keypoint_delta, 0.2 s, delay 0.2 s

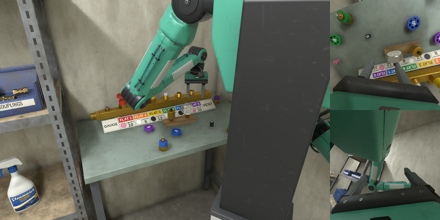R 325 277 664, -75 -60 28, 58 -41 70, 110. L 143 459 1077, 0 100 4, -100 -1 6, 60. Base. Camera 609, -1 45 89, 100 2 0

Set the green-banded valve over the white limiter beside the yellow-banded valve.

R500500500501500500501500500 L579521450502501472500500507 B500500500
